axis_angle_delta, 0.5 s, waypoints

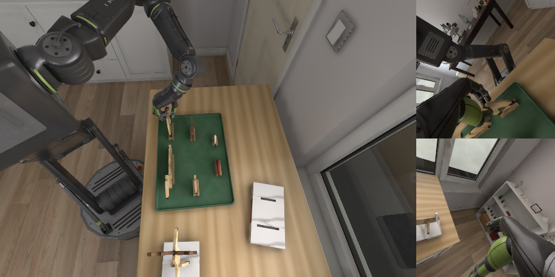R 578 -115 319, 0 0 -100, 100 0 0, 96, tips 15 -12 123, 21 106 124, 4 106 125, -13 107 122, -28 104 102. L 148 391 116, 21 -15 -97, 59 81 0, 14, tips 15 -33 124, 23 -63 125, 6 -61 125, -10 -40 66, -21 -39 60. Base. Camera 561 214 720, -35 33 -88, 65 76 3

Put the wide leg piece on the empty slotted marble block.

right position: 0.0 0.0 0.0; rotation: 0.46 -0.88 -0.15 0.1
left position: 0.0 0.0 -1.8; rotation: 0.35 -0.93 -0.08 0.1; gripper: 0.0; thumb: 0.0 -0.6 0.0; index: 0.0 0.8 0.0; middle: 0.1 0.7 0.0; ring: 0.0 0.0 -0.1; little: 0.0 0.0 -0.1
base: 0.0 0.0 0.0
